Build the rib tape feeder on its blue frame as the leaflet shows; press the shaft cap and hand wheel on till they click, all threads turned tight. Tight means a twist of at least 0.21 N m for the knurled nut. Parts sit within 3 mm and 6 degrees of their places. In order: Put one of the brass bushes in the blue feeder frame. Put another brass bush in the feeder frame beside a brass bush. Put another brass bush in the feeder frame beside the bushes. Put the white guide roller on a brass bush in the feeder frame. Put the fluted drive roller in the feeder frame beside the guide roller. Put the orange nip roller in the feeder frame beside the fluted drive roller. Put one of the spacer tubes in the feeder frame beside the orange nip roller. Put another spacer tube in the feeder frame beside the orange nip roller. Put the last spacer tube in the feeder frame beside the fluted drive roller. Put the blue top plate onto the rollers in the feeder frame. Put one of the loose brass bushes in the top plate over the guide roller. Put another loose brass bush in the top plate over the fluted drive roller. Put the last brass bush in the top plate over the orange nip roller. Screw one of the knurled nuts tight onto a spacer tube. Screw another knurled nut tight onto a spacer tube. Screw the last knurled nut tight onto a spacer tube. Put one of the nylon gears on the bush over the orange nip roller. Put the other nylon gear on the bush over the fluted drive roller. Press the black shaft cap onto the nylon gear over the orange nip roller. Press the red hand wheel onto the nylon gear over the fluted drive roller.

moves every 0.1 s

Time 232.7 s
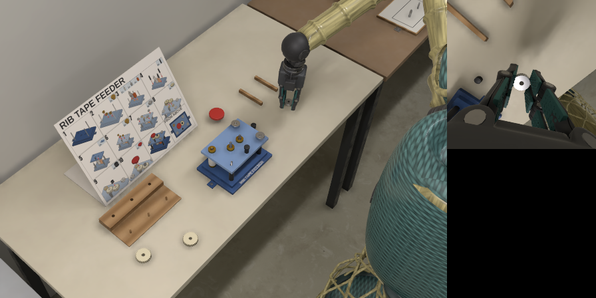C551 R548848577501600501598499478024e648753629

R471484459499484500500e455479489
R471484459499483501500e456481487
R471485460499483501500e456483485
R471486460499484500500e456484484
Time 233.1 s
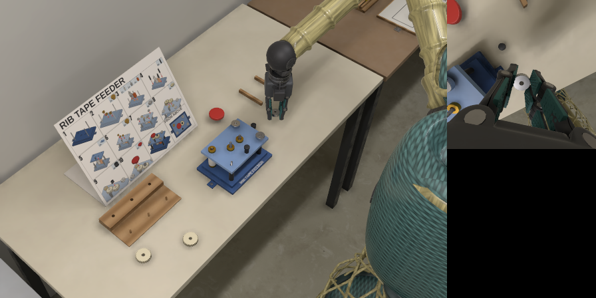C551 R535841559501600501600499504024e628743623

R471487459499484500500e456487483
R470487459499483501500e457489481
R470488460500483501500e458491480
R471489459500484501500e458493479
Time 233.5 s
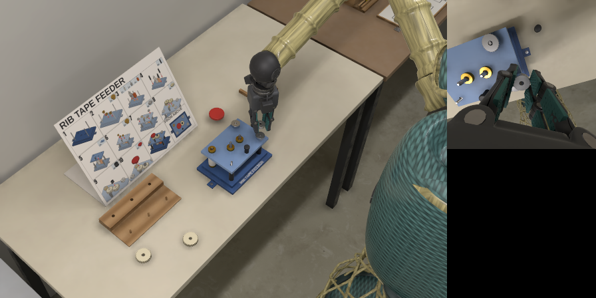C551 R523835541501600501596499529024e608738614

R470490459499484500500e458494478
R471491459499484500500e459496477
R471492459499483501500e461498477
R471494461499483501500e462500476
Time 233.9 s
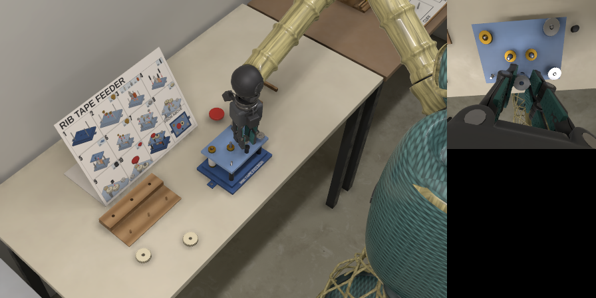C551 R510831523501600501586499551024e590736604

R475500466500484500500e465504479
R482508476500486501500
R490512487499490501500
R497511495
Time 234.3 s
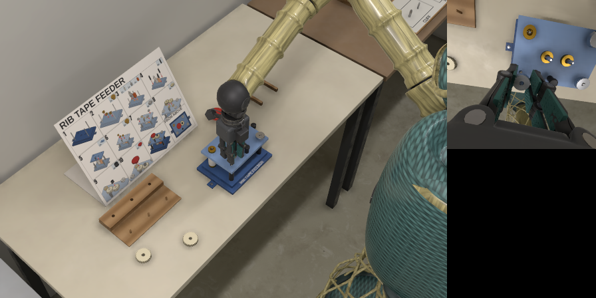C551 R502834512501600501573499568024e578738596

R500507500
hold
R500501500
hold
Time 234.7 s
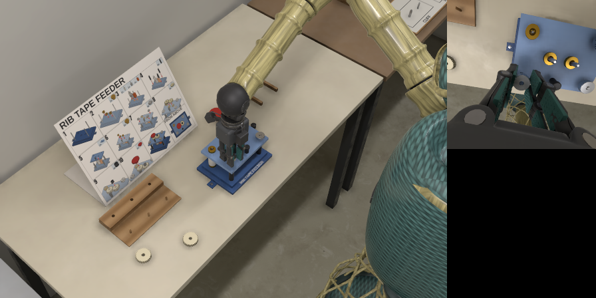C551 R502836512501600500573499568024e577739597

hold
Re499507504
Re498518509
Re497525512
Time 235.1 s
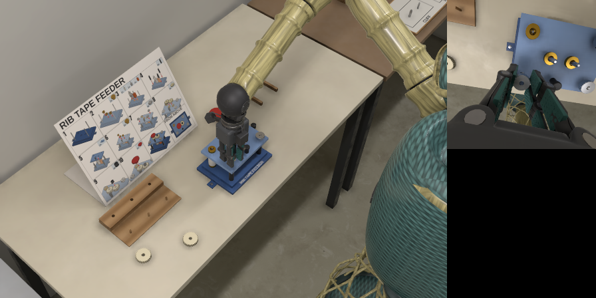C551 R502836512501600500573499568024e577742599

Re497526512
Re497527512
Re498521509
hold
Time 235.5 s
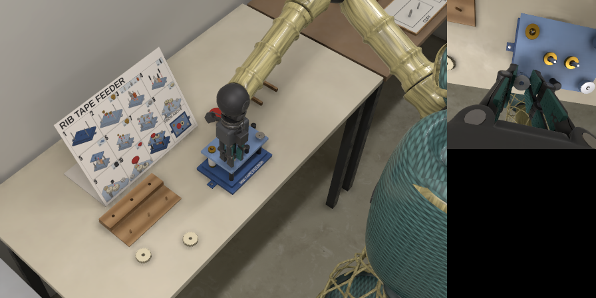C551 R502836512501600500573499568024e576753603

hold
hold
R500500500
R500503500
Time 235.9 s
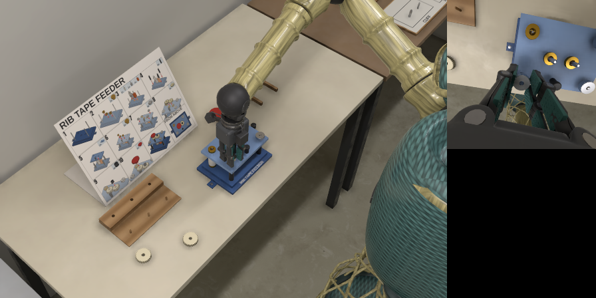C551 R502836512501600500573499568024e576754603

R501505500
R501505500
R500505500
R500505499
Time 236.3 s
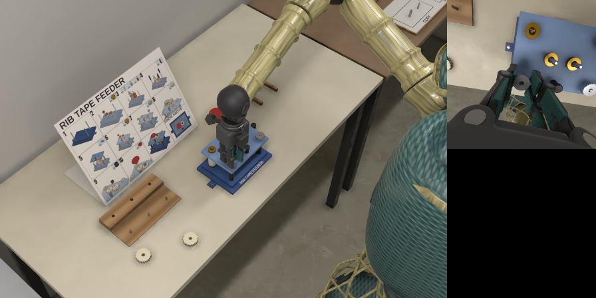C551 R502838512501600500573499568024e575754604

R500505499
R500505500
R500506500e499504501
R500506500e498506501
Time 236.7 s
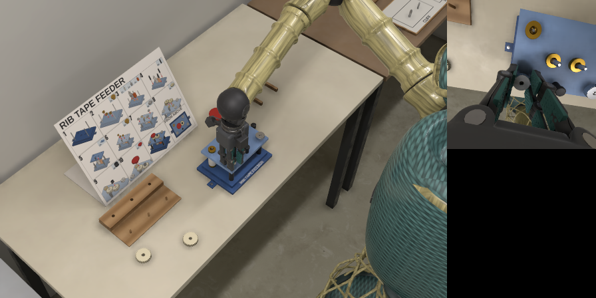C551 R502841512501600500573499568024e575755604

hold
hold
R500499500
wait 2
R500499500501521500500e500494497
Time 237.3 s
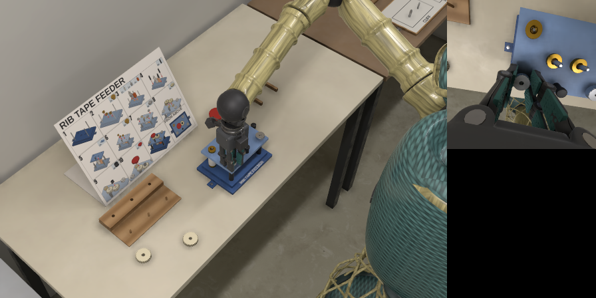C551 R502842512501600500573499569024e575756604

R500499500501542500500
R500499500500550500500e501485494
R500499500500550500500
R500499500500550500500e500485492
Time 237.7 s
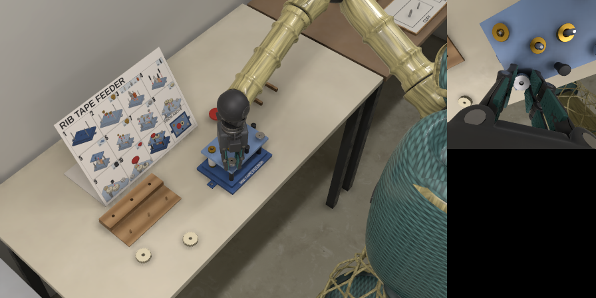C551 R502842512500600501600500506024e575750601

R500499499500550499500
R500499499500550499500e500484491
R500499499500550499500e500484491
R500499499500551499500e501484491
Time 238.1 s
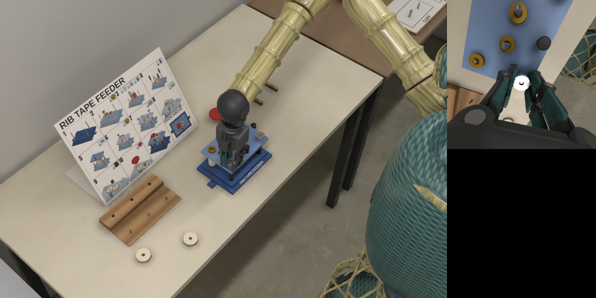C551 R502842512501600501577500436024e575743598

R500499499500551499500
R500499499500550499500e501481488
R500499499500550500500e501482489
R500499499500550500500
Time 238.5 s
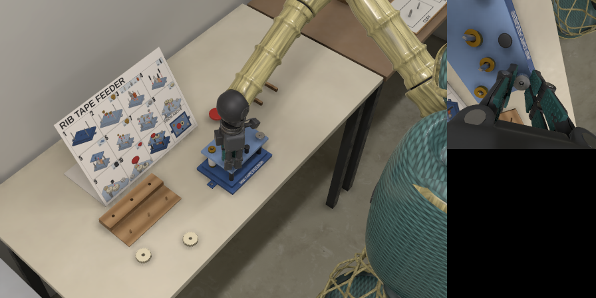C551 R502842512501600501511501401024e576735593

R500499499500550500500e501479485
R500499499500550500500
R500499499500550500500e502479483
R500499499500550500500
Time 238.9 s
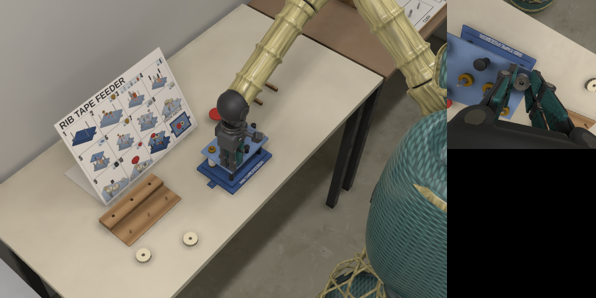C551 R502842512501600501447501415024e576726585

R500499499500550500500e502477479
R500499499500550500500
R500499499500550500500e501476474
R500499498500550499500
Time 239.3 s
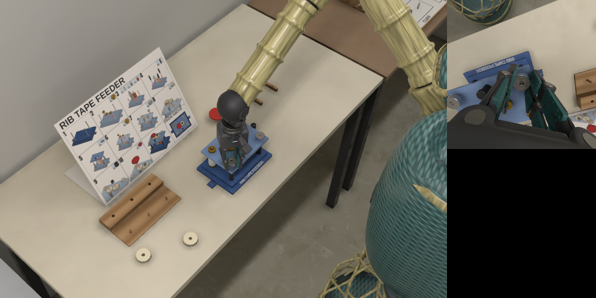C551 R502842512501600501401501485024e577715575

R500499498500546500500e501478471
R500499498500529500500
hold
hold
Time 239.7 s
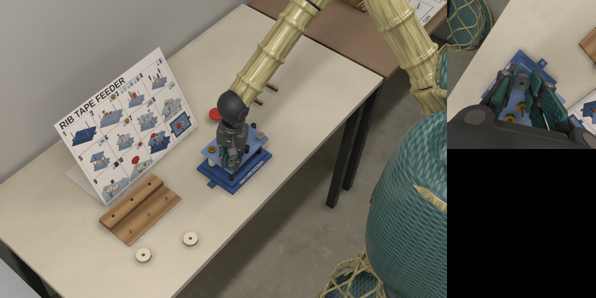C551 R502842512501600501404500529024e577709567

hold
R500500499500500500500
hold
hold
hold
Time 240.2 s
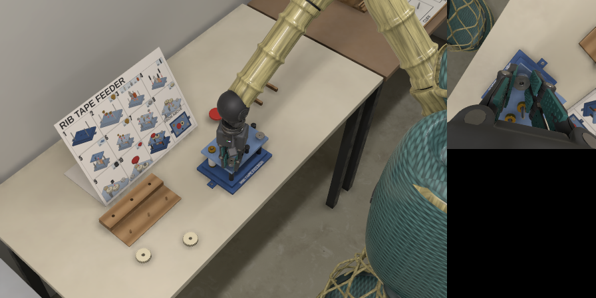C551 R502842512501600501405500530024e577709567

R500499499500496500511
R500499498500491500500
R500500499500484500500
R500500500500476500500e499514518
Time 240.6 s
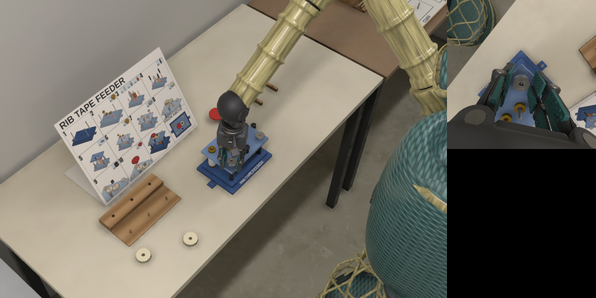C551 R502842512501600501401501517036e577710568

R500500500500463500500
R500500501500453500500e499525529
R500500500500449500500
R500500500500449500500e498527526
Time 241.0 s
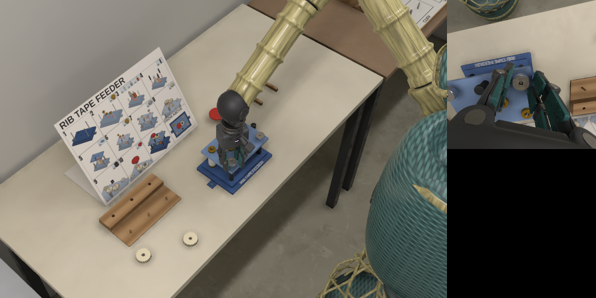C551 R502842512501600501411501454036e577720580

R500500499500448500500
R500500500500448500500e498526522
R500500500500448500500
R500501500500447500500e498524518
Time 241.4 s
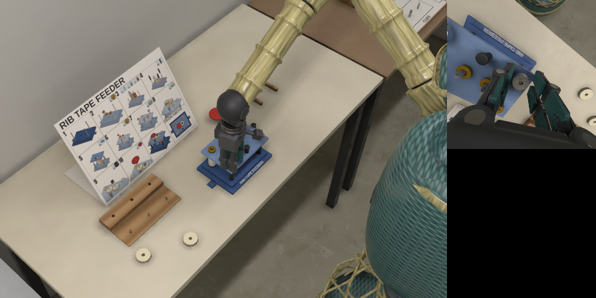C551 R502842512501600501470501405036e576730589

R500500499500447500500
R500500500500448500500e498523514
R500500500500448500500
R500501500500448500500e499521513
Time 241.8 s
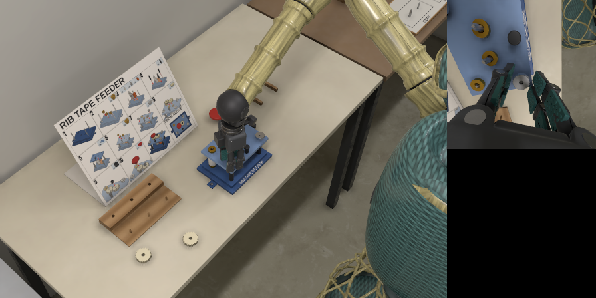C551 R502842512501600501539500408036e576740595

R500500499500448500500
R500500500500448500500e499519510
R500500500500448501500
R500501500500448501500e499518509
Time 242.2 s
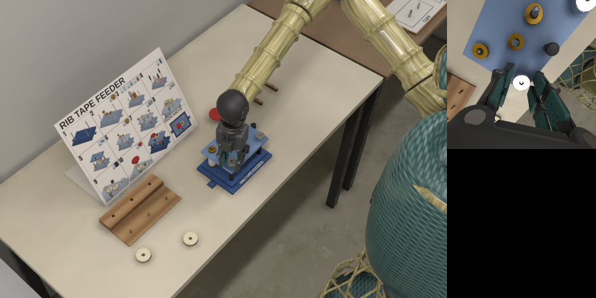C551 R502842512501600501596499472036e575748600

R500500499500448500500
R500500500500448500500e499517507
R500499500500448500500e499517507
R501501500500448500500e499516506
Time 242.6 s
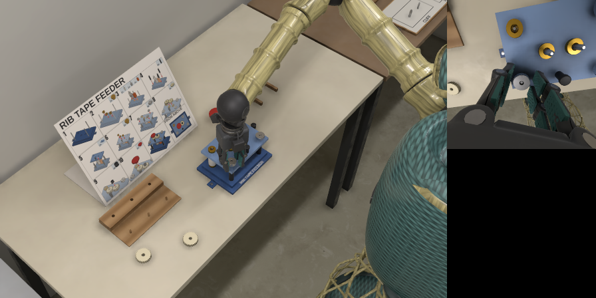C551 R502842512501600501592499540036e574755603

R500500500500448500500e499514505
R500500499500447500500
R500500499500448501500e499512504
R500501500500448500500e499515505
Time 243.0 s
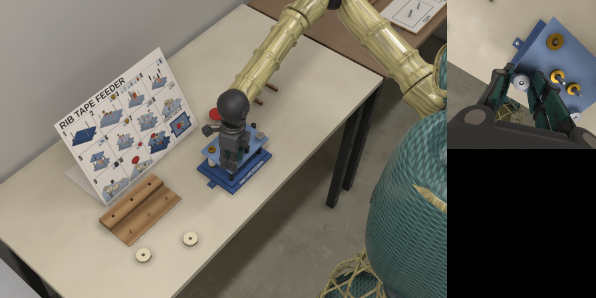C551 R502842512500600501526499597036e574761605

R500500500500448500500e499513504
R500500500500452500500e500513505
R500500499500470500500
R500500500500489500500
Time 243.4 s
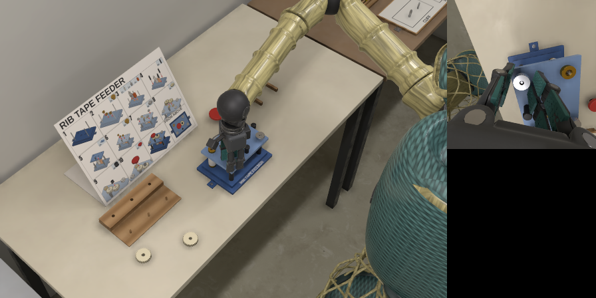C551 R502842512501600501462500593036e574766607

hold
hold
R500500500500501500479
hold
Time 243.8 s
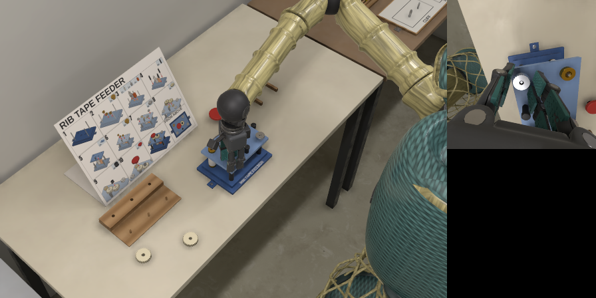C551 R502842512501600501461500592032e574766607

hold
hold
R500500500500504500500
R500500500500522500500
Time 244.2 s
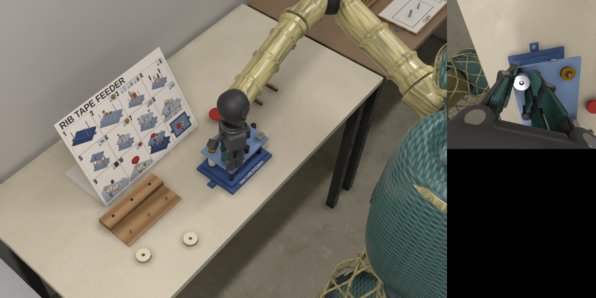C551 R502842512501600501462500592024e574766607

R500500500500541500500e501490497
R500500500500551500500e501490497
R500500500500553500500
R500500500500552500500e500487495
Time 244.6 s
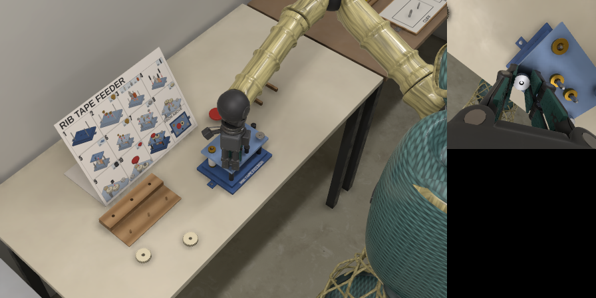C551 R502842512500600501532499595024e574760605

R500500500500552500500
R500500500500552500500e500487494
R500500500500552499500e500489495
R500500500500552499500
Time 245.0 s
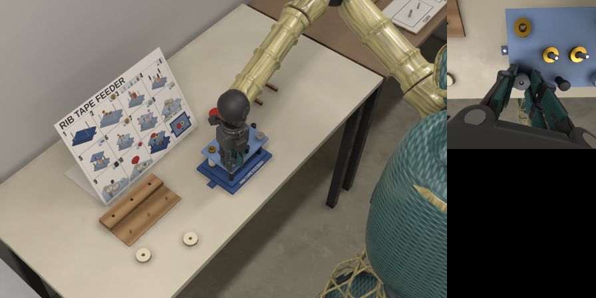C551 R502842512500600501590499544024e575755603

R500500500500551499500e501483493
R500500500501551499500e500486493
R500500500500552499500
R500500500500552499500e500483491
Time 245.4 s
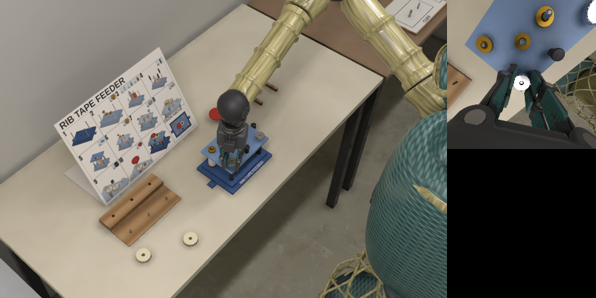C551 R502842512500600501597500477024e575748600

R500500500500552499500e500484491
R500500500500552499500e500483490
R500499499500552499500e500482489
R500499499500552499500
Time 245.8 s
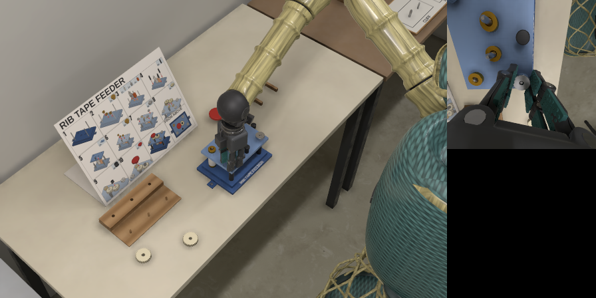C551 R502842512500600501543500410024e576740596

R500499499500552499500e501480487
R500499499500552499500
R500499499500553499500e501480485
R500499499500555499500
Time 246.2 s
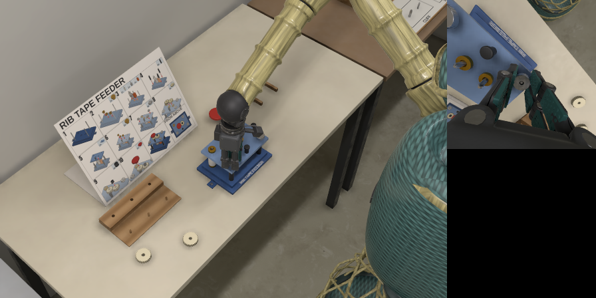C551 R502842512501600501466501406024e576731589

R500499499500555500500e502477482
R500499499500554500500
R500499498500554500500e501475476
R500499498500555500500
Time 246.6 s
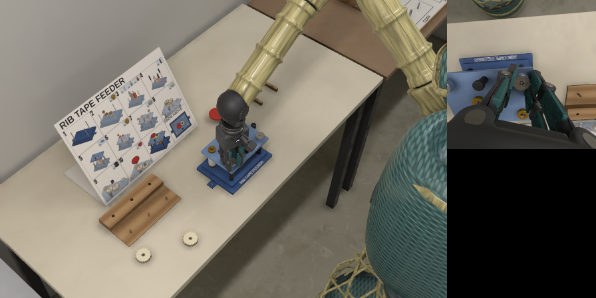C551 R502842512501600500412501452024e577720580

R500499498500554500500e502473471
R500499498500550500500
R500499498500529500500e500486482
hold
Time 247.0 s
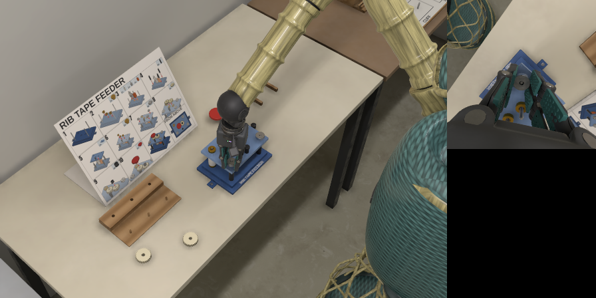C551 R502842512501600501404501527024e577711569

R500499498500501500500
hold
hold
R500500499500500500500
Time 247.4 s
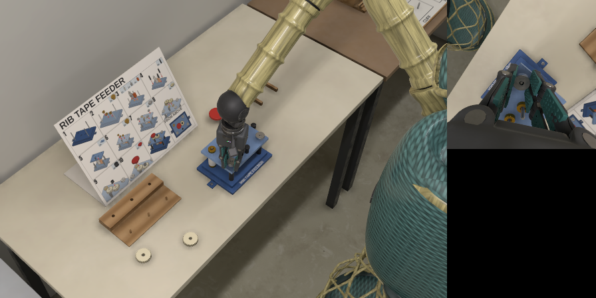C551 R502842512501600501404501529024e577710569

hold
hold
hold
R500500500500500500500
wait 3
R500500499500496500512
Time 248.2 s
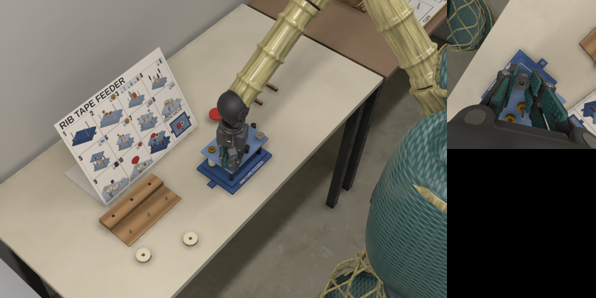C551 R502842512501600501404501529024e577710569

R500499498500490500500
R500499498500483500500
R500500499500476500500e499513517
R500501500500464500500
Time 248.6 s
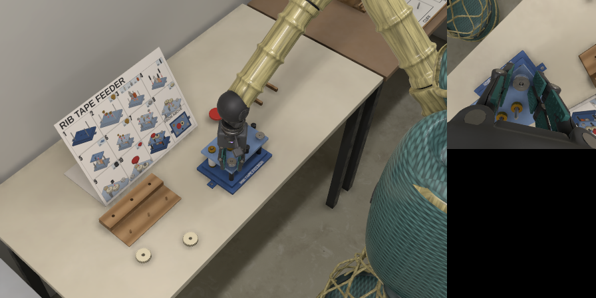C551 R502842512501600501400501505036e577713573

R500500501500454500500e499525528
R500500500500449500500
R500500500500448500500e499526525
R500500500500447500500
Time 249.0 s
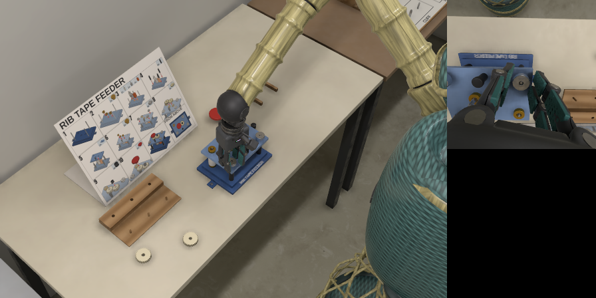C551 R502842512501600501417501444036e576724584

R500501500500448500500e498525520
R500500500500448500500e498525519
R500500500500448500500e498524517
R500500500500448500500
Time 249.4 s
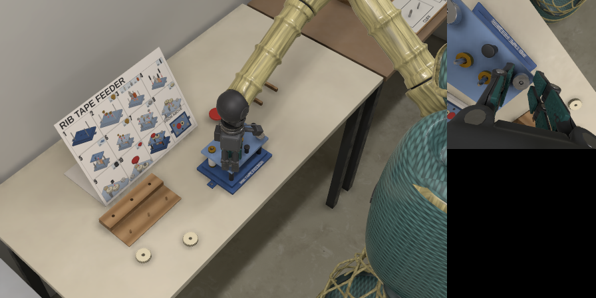C551 R502842512501600501482501402036e576734592

R500501499500447500500e498521513
R500500499500447500500e499522514
R500500500500448500500
R500500500500448501500e499518510
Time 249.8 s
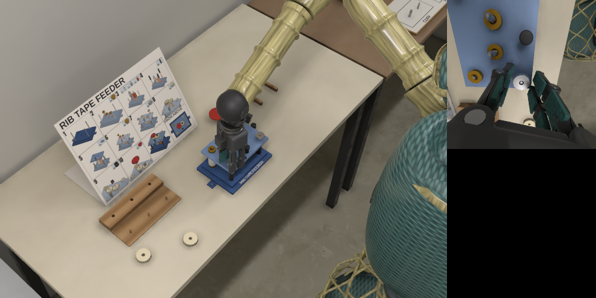C551 R502842512501600501565500424036e575743597

R500500499500448501500
R500501501500447500500e499518509
R500501500500448500500e499519509
R500500499500448500500e499517508
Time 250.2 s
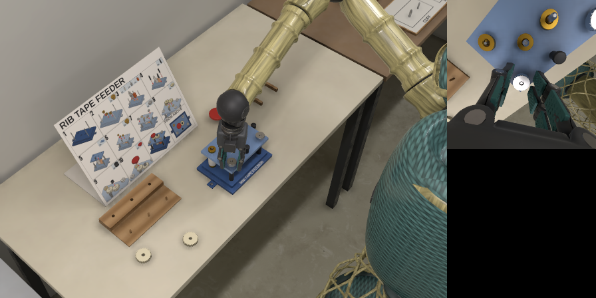C551 R502842512501600501600499494036e575751601

R500500500500448500500e499515506
R500500500500448500500e499515506
R500500500500448501500e500514506
R500500500500448501500e500512505
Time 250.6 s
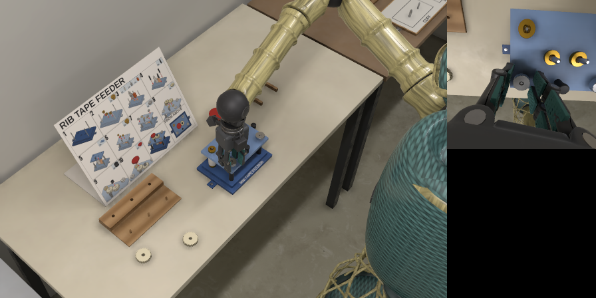C551 R502842512501600501575499566036e574757604

R501500499500448500500e499514505
R500500499500447500500e498515504
R500501500500447500500
R500500500500448500500e500512504
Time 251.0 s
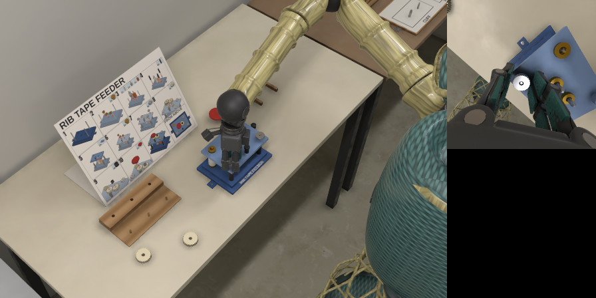C551 R502842512501600501504499600036e574763606

R500499500500452500500
R500500500500470500500
R500500500500489500500e499505501
hold
